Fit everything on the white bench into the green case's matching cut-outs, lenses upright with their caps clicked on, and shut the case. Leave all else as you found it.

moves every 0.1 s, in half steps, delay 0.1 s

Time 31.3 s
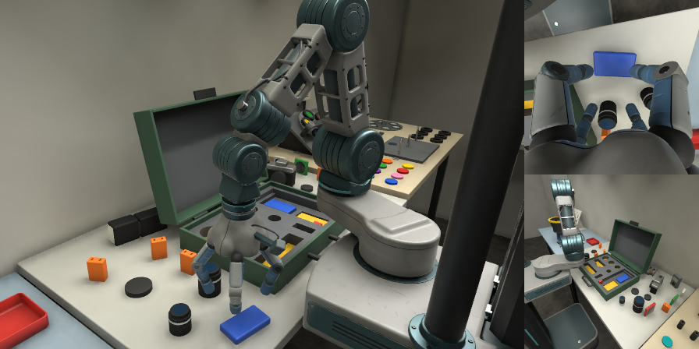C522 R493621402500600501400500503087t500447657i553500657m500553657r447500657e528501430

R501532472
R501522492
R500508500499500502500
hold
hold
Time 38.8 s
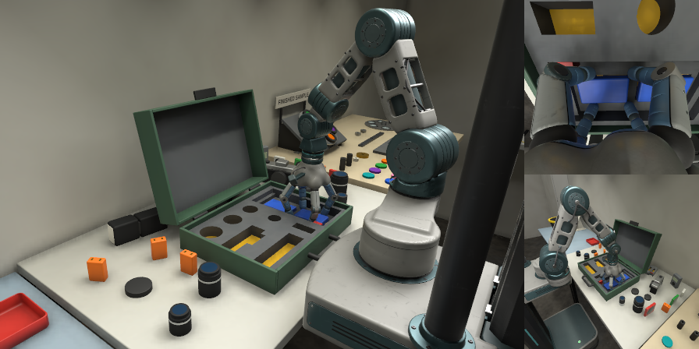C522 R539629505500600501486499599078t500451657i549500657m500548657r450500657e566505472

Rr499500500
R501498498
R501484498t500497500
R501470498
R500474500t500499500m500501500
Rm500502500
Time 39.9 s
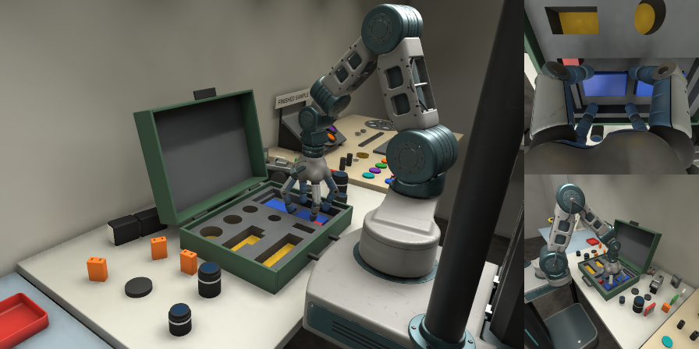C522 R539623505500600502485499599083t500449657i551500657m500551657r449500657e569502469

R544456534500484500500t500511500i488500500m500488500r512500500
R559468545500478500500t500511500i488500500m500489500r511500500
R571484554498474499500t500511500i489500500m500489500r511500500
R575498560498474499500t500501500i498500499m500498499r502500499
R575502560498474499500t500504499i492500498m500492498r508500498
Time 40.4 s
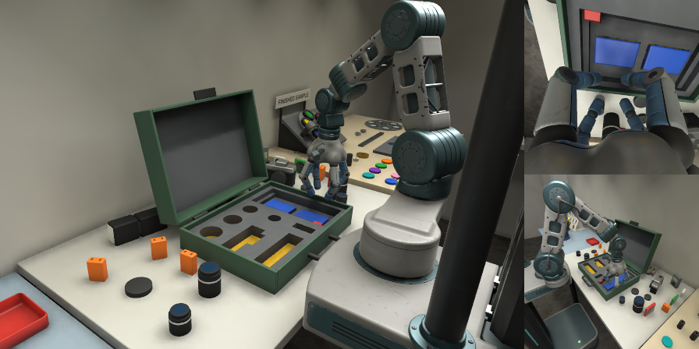C522 R552614515500600501469500595047t500467657i533500657m500534657r466500657e579501468

R568500550500476500500t500501500i498500500m500499500r501500500
R555502540500480500500t500506499i491500498m500492498r508500498
R533514525501488498500t500509497i487500495m500487495r513500495
R512524512t500499500i499500500m500500501r500500501
R501518503t500502499i496500499m500496499r504500499
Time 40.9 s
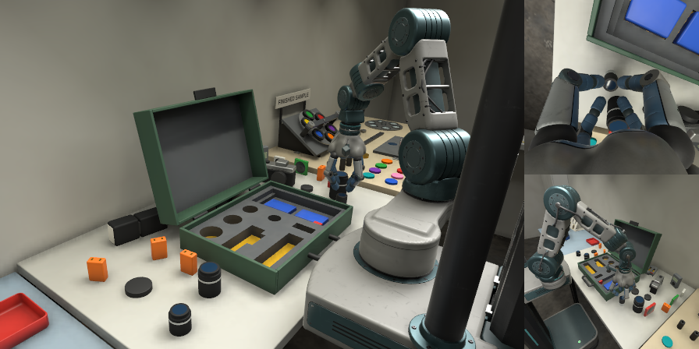C522 R568616527500600499451501587033t500473656i524500655m500525655r474500655e584504474

R498506499500500500500t500497502i505500503m500505503r495500503
Rt500504500i496500499m500495499r504500499
R500500500t500507498i489500496m500489496r511500496
R500502500t500499501i502500501m500501501r499500501
R502514501t500496502i509500503m500508503r493500503
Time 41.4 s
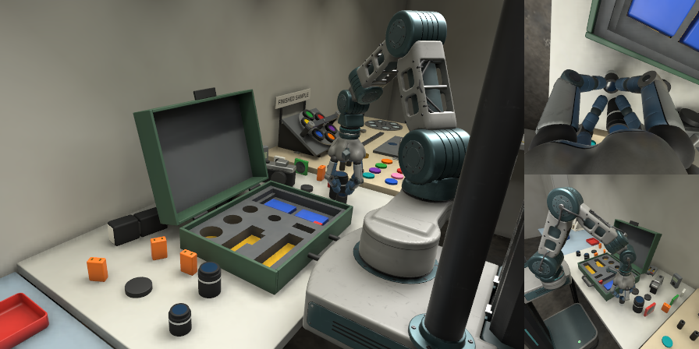C522 R568618527500600499451501587022t500477655i517500653m500518654r481500654e584505476

R502528501502500501500
R500532500
R500526500
R500514500m500501500
hold
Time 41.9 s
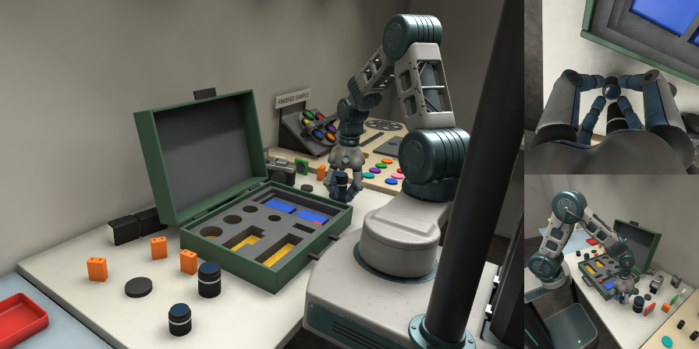C522 R568624527500600500451500587037t500472657i528500657m500528657r472500657e583507479

hold
Rt500505500i496500500m500495500r505500500
hold
Rt500505500i496500500r505500500
Rt500501500i496500500m500499500r505500500
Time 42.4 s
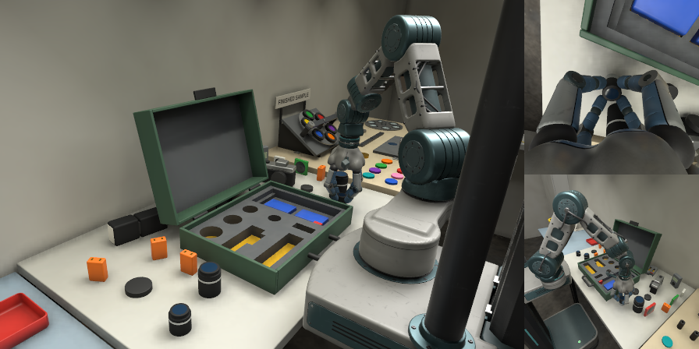C522 R568625527500600500451500587031t500476658i525500658m500525658r476500658e583507479

Rt500502499i497500499m500496499r504500499
Rt500506497i491500496m500490496r509500496
Rt500510495i486500493m500485493r514500493
Rt500510495i485500493m500484492r515500492
R500498500
R500486500t500509496m500485493
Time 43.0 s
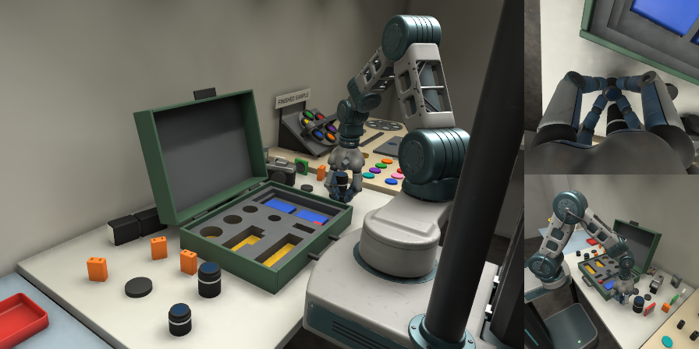C522 R568625527500600500451500587028t500477657i524500657m500524657r477500657e583507479

R498472499e508492482
R492456494e508486471
R483444489e505480463
R469434480500502500500e501476457
R456430471
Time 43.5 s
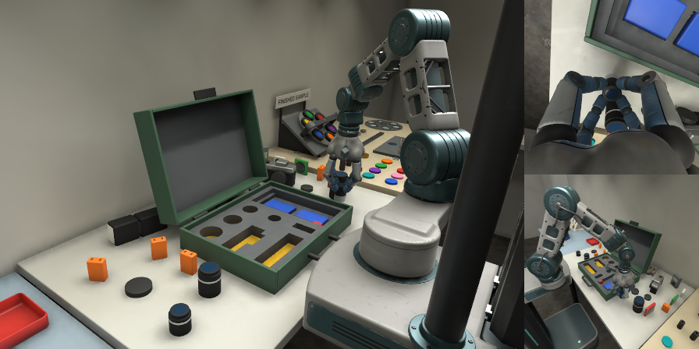C522 R566614526500600501451499587028t500477657i524500657m500524657r477500657e584504473

R440440457498504499500
R424456448498504499500
R417480445498504499500
R415498440498504499500
R413512439500504500500
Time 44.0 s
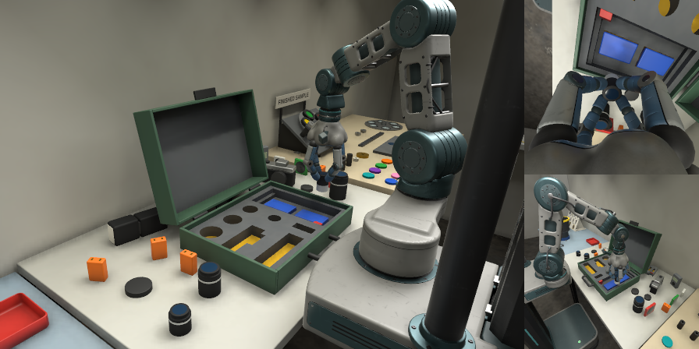C522 R545603511501600500454500589027t500477657i524500657m500524657r477500657e579498461

R413518439500506500500
R412516441499506502500
R414512442499504502500
R421504445499504502500
R430498451
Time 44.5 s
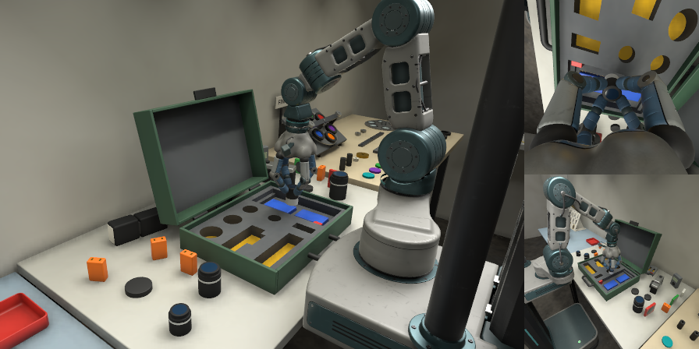C522 R524606497500600501458500591027t500477657i524500657m500524657r477500657e570498461

R449510466500502500500
R468526478
R485530489e480512511
R495524496497500501500
R502514501
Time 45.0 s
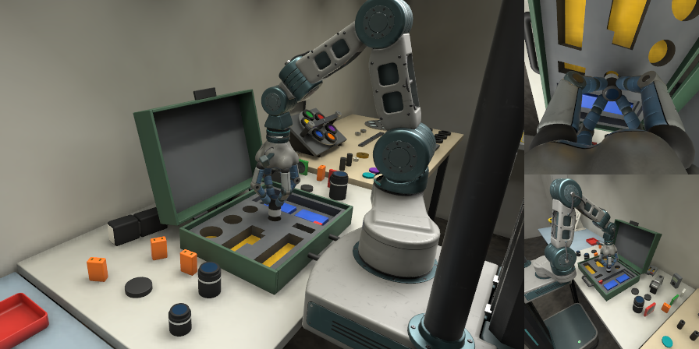C522 R514611490501600500460500592027t500477657i524500657m500524657r477500657e562499461

hold
R500500500
hold
hold
R500500500502500501500
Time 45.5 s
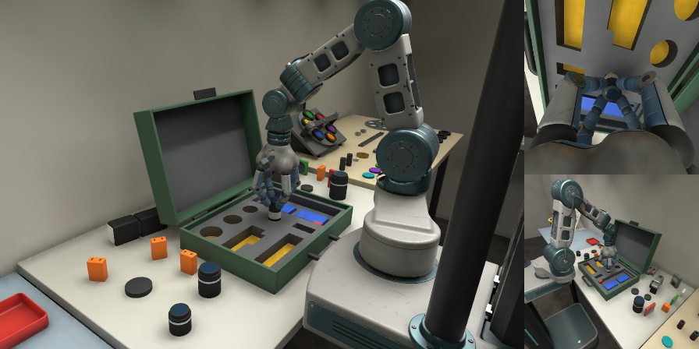C522 R515612490500600500460500592027t500477657i524500657m500524657r477500657e561500462

R503502499503500503500
R503506499
R502510501
R499510502
R498510499
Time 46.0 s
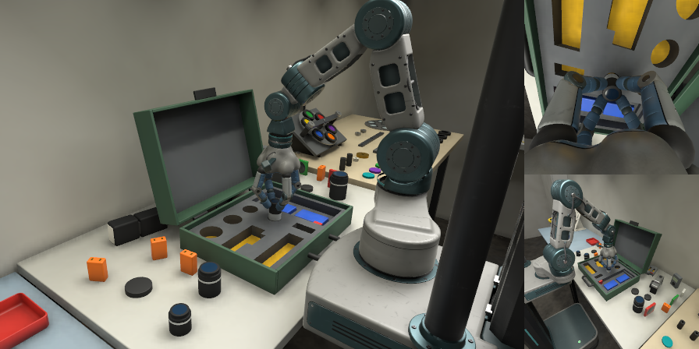C522 R515614490499600501460499592027t500477657i524500657m500524657r477500657e562500462

R501510498
R500510500
R500510500
R500510500
R500510500
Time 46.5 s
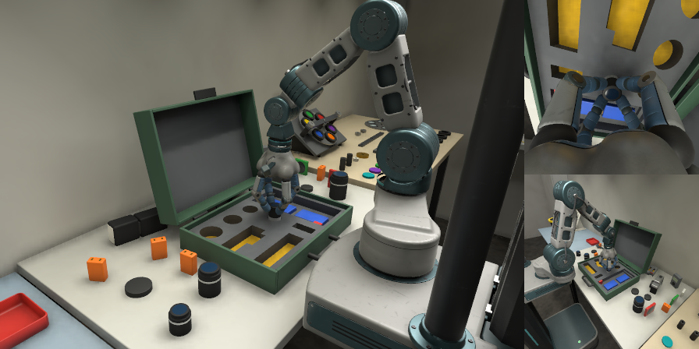C522 R515617490499600501460499592027t500477657i524500657m500524657r477500657e560501463

R500510500
R500510500
R500510500t500508497
R500510500
R500510500
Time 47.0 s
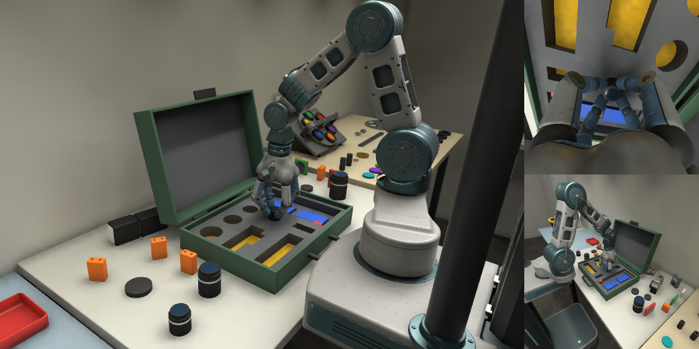C522 R515620490499600501460499592028t500477657i524500657m500524657r477500657e558502464

R500510500
R500510500
hold
R500500500
hold
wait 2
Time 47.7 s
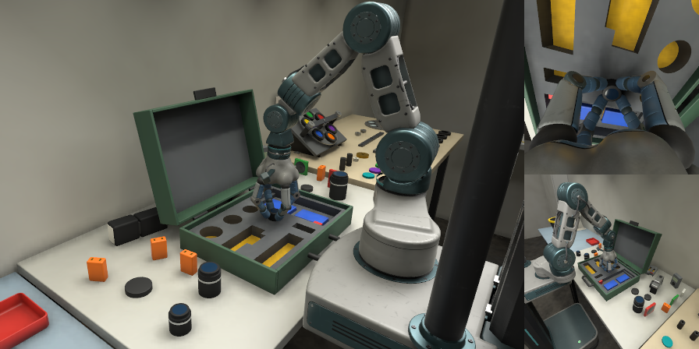C522 R515621490499600501460499592028t500477657i524500657m500524657r477500657e557502465

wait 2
R501500498t500506498i490500496m500489496r510500496
R501498498t500502500i497500499m500497499r503500499
Rt500499500i501500500m500501500r499500500
R500496500t500497500i503500500m500503500r497500500
R501484503t500494500i505500500m500505500r494500500
R502474505t500491500i508500500m500508500r491500500
R510474522500504500500t500493500i506500500m500506500r493500500
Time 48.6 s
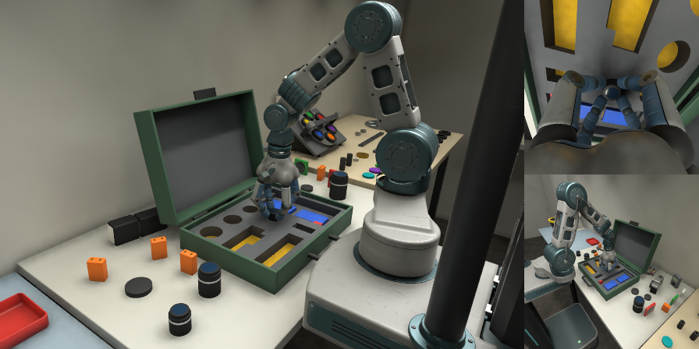C522 R515620490499600501460499592034t500474657i527500657m500527657r474500657e558502464

R519482543500506500500t500497500r496500500
R528492566500510500500
R535498582500512500500
R539500593499512497500
R540498595501512498500
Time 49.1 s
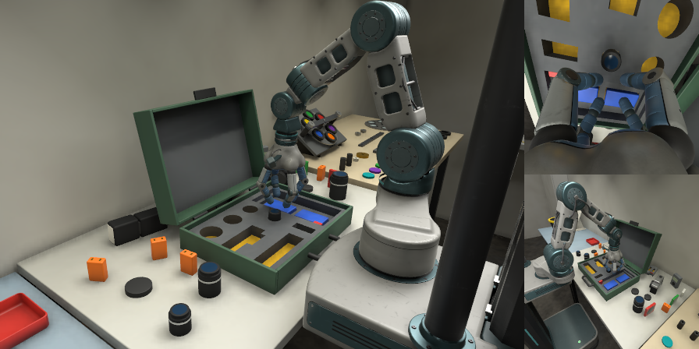C522 R521616503499600501466499594046t500467657i533500657m500533658r467500657e562502468

R542498596500514500500
R542496596500514500500
R542494596500514500500
R541496598501514498500
R542500596503514499500e511534550
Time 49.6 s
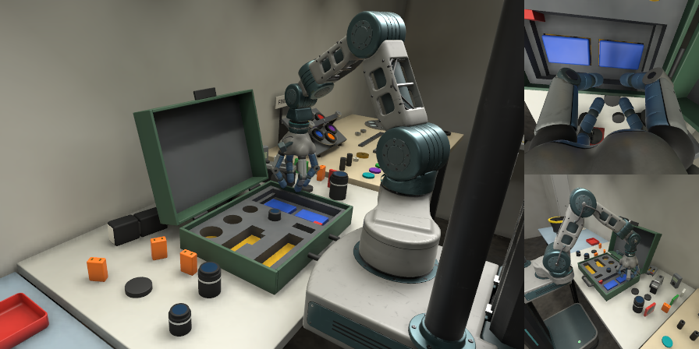C522 R532615529499600499478500598046t500468657i533500657m500533658r467500657e563507480

R542506596503512499500
R543516594500512500500
R538528590500512500500
R530540578503512499500
R526544561503510499500
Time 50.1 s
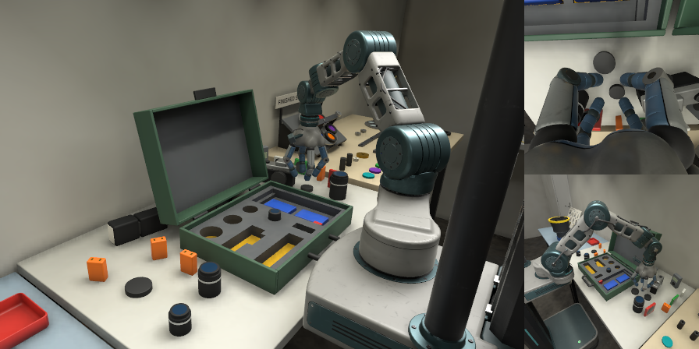C522 R543618555500600499490501599046t500468657i533500657m500533658r467500657e565518496

R516542535
R505536515
R499520502
hold
hold
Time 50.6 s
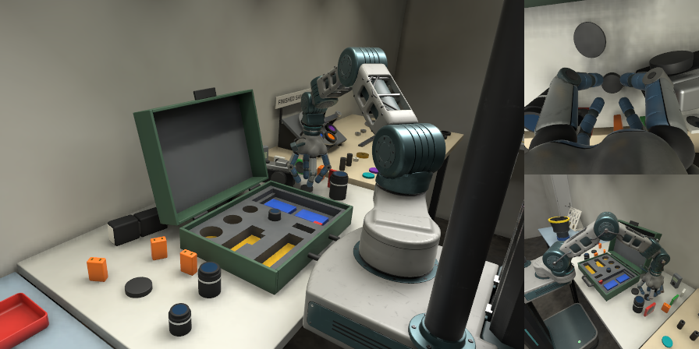C522 R547627564500600499494501600046t500468657i533500657m500533658r467500657e564526504

R500500500
hold
R498504499
R498510499
R498512499
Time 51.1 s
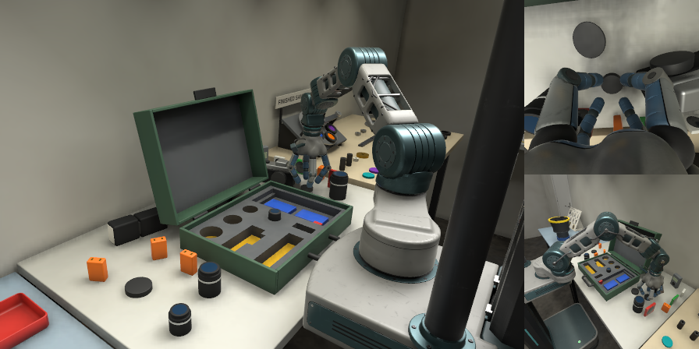C522 R546628563500600500494500600046t500468657i533500657m500533658r467500657e564526504

R500510500
R500510500502502501500
R500510500
R500512500500500500500
R500512500
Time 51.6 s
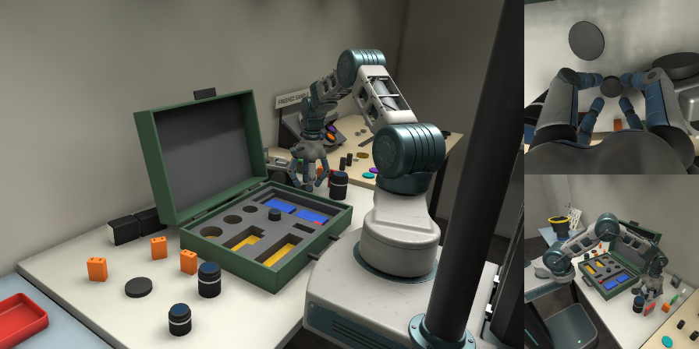C522 R546631563500600500495500600046t500468657i533500657m500533658r467500657e564528505

R500510500
R501510498
R500510500
R500510500
R500508500
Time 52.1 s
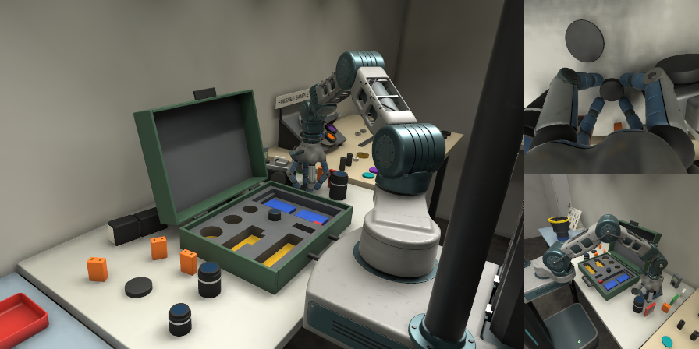C522 R546633563500600500495500600046t500468657i533500657m500532657r467500657e564529505

R500500500t500499500
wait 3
Rm500501500
hold
Rt500505500i496500500m500496500r505500500
hold
Ri496500500
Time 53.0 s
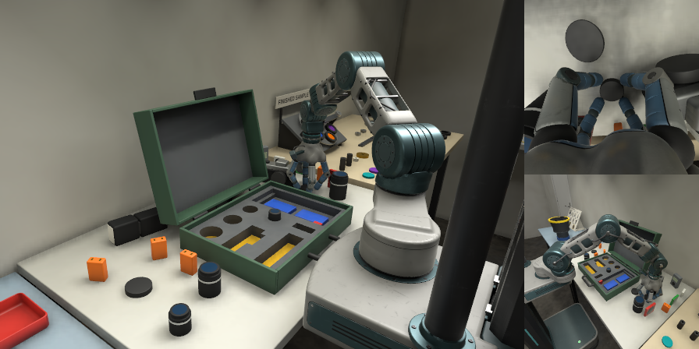C522 R546633563500600500495500600046t500467657i532500657m500532657r468500657e564529505

Rt500499500i501500500m500499500r500500501
Rt500504499i494500498m500494498r506500498
Rt500509497i487500495m500487495r513500495
Rt500513495i481500492m500482492r519500492
Rt500511495m500482492r518500492
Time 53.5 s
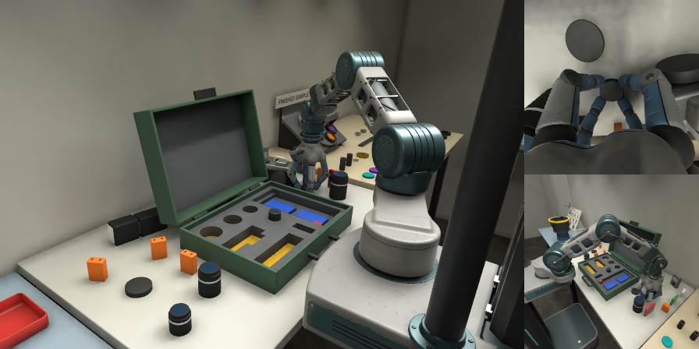C522 R546634563500600500495500600038t500472657i529500657m500529657r472500657e564529505

R500494500
R498480499
R495466491
R489458476
R479454457
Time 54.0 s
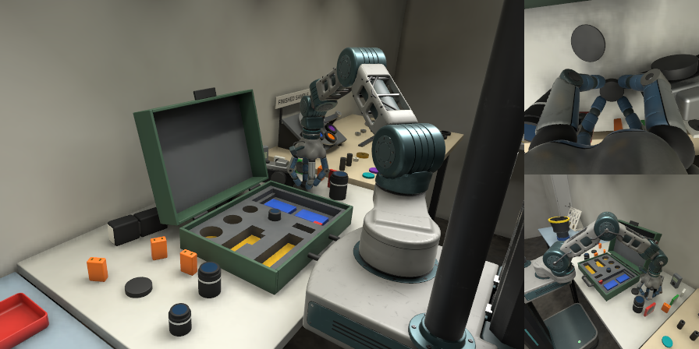C522 R546629562500600500495500600037t500472657i528500657m500528657r472500657e564526504

R468452437
R461452423500498500500
R457454412
R455460407497498501500
R452468404
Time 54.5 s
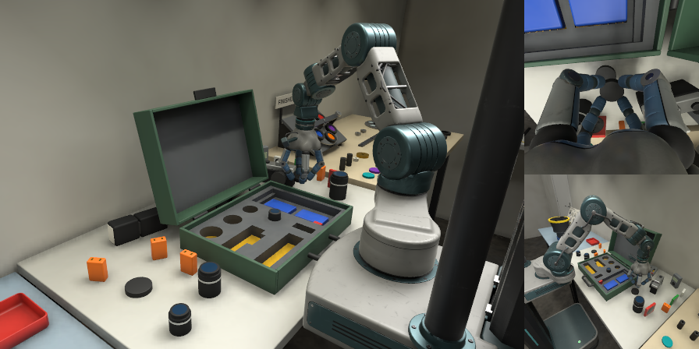C522 R536616543500600501494499600037t500472656i528500657m500528657r472500657e563512490

R450476403498498499500
R449482400e496474444
R449488400498498499500
R451492399
R449496400
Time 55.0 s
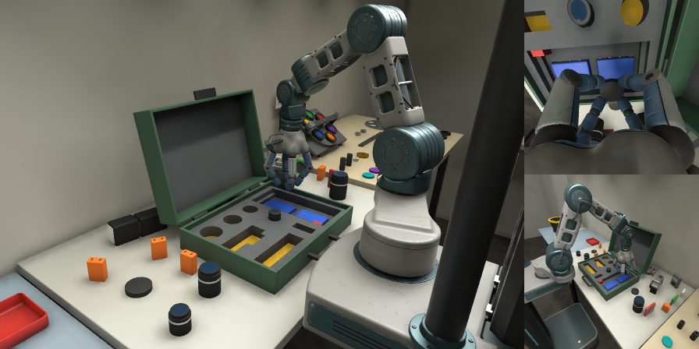C522 R523611517500600501492499600037t500472656i528500657m500528657r472500657e562503474

R449498400498498499500
R451500399
R449504400497498501500
R449506400497498501500
R451506401
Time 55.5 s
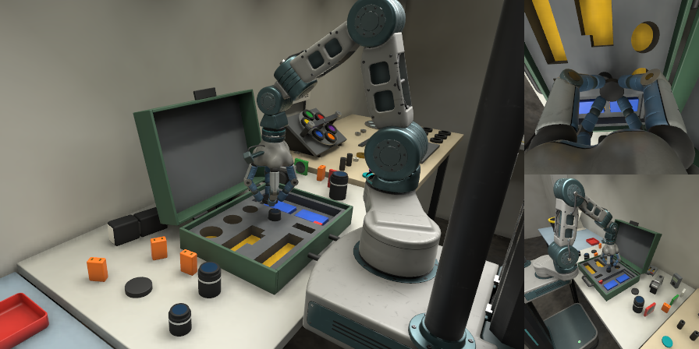C522 R510611489500600501491499600037t500472656i528500657m500528657r472500657e558499463

R451506401500498500500
R449506400
R449508400498496499500
R451506401
R451506401e460508477
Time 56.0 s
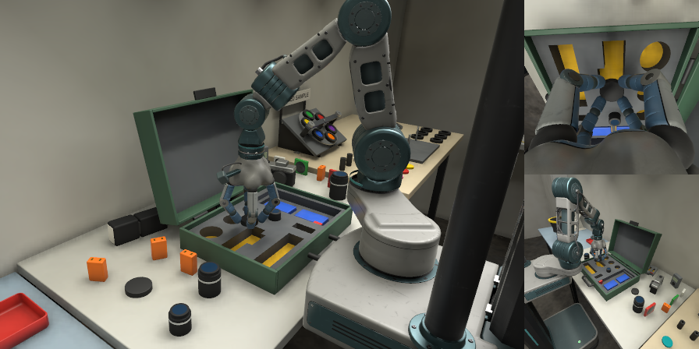C522 R496613463501600501489500599037t500472656i528500657m500528657r472500657e549498456

R451504401
R451504401499498502500
R449502400
R450502398
R451500401498498499500
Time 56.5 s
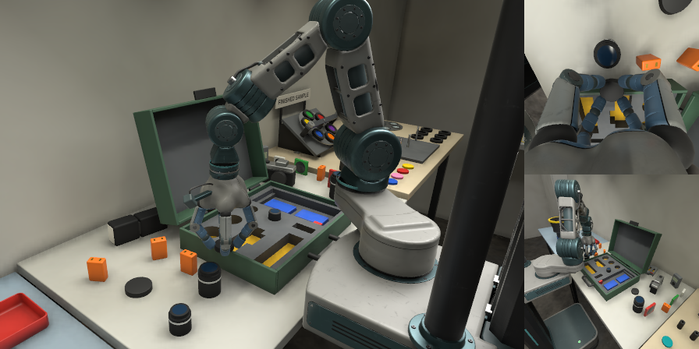C522 R482614433500600501488499599037t500472656i528500657m500528657r472500657e534500445

R451498401
R451496401499498502500
R454496404499498502500
R457498412
R461506427500498500500
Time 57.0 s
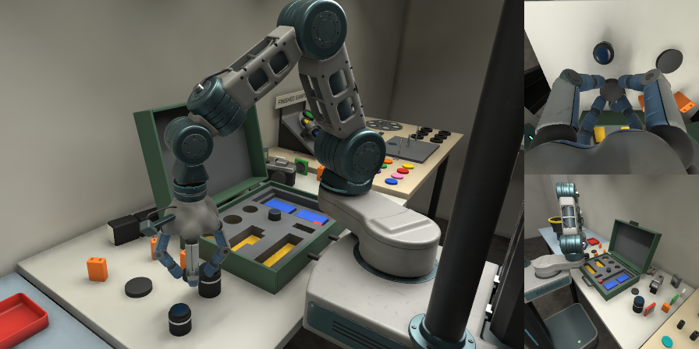C522 R469613407500600500486500599037t500472656i528500657m500528657r472500657e519504433

R471516444
R482524464499498502500
R493528486
R498522499
R500512500
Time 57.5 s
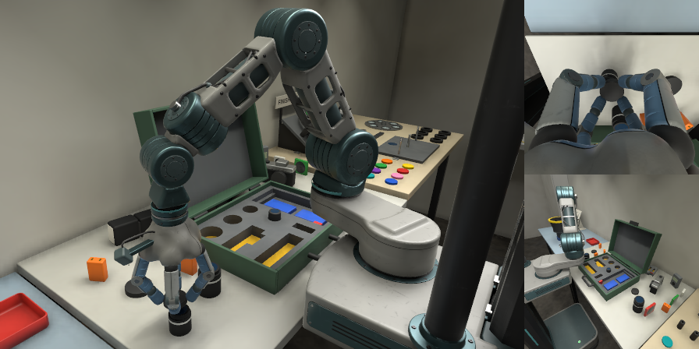C522 R465619399500600500485500599037t500472656i528500657m500528657r472500657e513507426

hold
R502500501
hold
R502500501
R504502500e504504502
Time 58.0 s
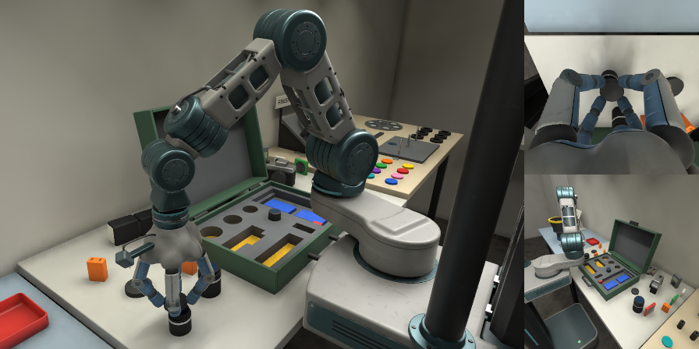C522 R465619399500600500485500599037t500472656i528500657m500528657r472500657e512507426

R509506499e507506503
R511506500
R507506499
R503510499
R500512500
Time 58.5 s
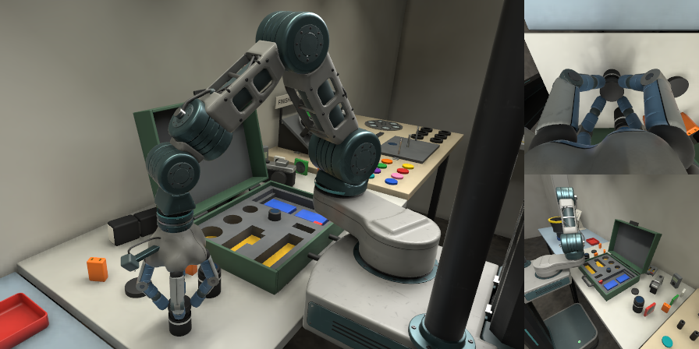C522 R467621398500600500485500599037t500472656i528500657m500528657r472500657e513508426

R499510502
R500510500
R500510500
R500510500
R500510500
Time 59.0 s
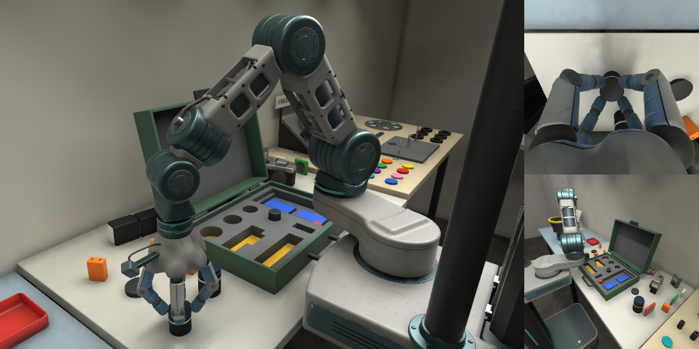C522 R467624398500600500485500599037t500472656i528500657m500528657r472500657e512509426

R500514500
R500518500
R502518501t500509497r518500492
R500500500t500510496r517500493
hold
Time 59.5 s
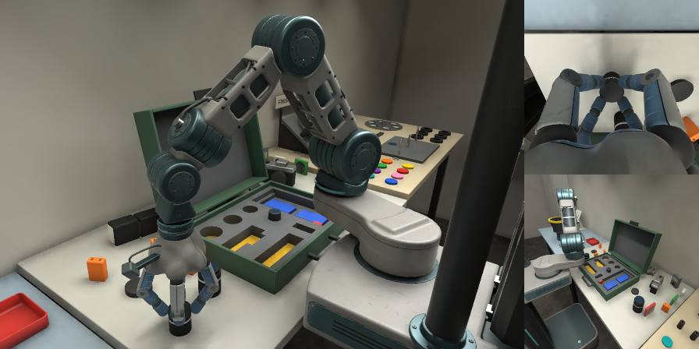C522 R467624398500600500485500599037t500472656i528500656m500528656r472500657e512509425

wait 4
R502502501t500507498i489500496m500489496r511500496
Rt500502499i497500499m500497499r503500499
R502508501t500498500i502500500m500502500r498500500
R502514501t500496500i503500500m500503500r496500500
R502514501t500497500i503500500m500503500
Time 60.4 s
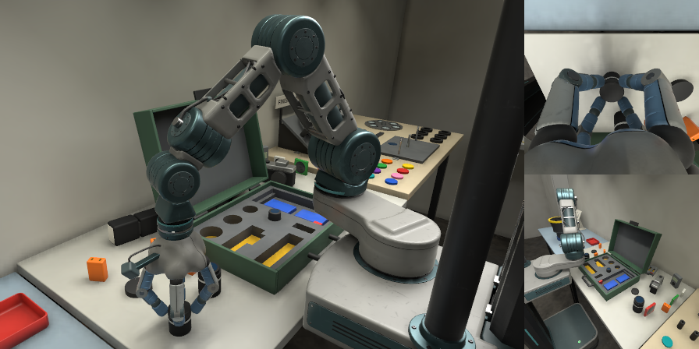C522 R467625398500600500485500599042t500470656i531500657m500530657r470500657e511510425

Rr498500500
Rr498500500
Rt500499500i501500500m500501500r498500500
Rt500503501i497500501m500496501r504500501
Rt500503501m500496501
Ri496500501
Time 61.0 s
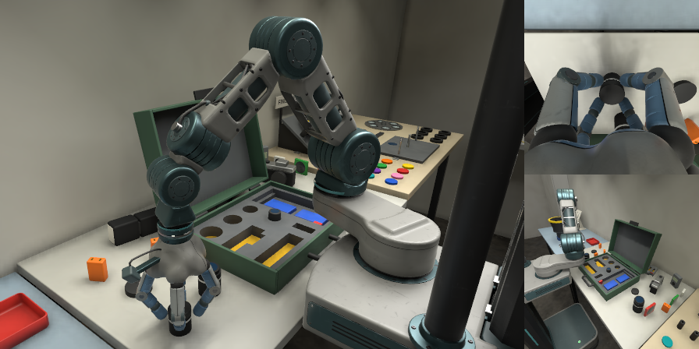C522 R467626398500600500485500599043t500469657i531500657m500531657r469500658e511510425

Ri500500499m500495500r506500500
Ri498500499m500497499r503500499
Rt500506498i491500496m500491496r509500496
Rt500509497i485500495m500486494r514500494
Rt500509496
R500498500
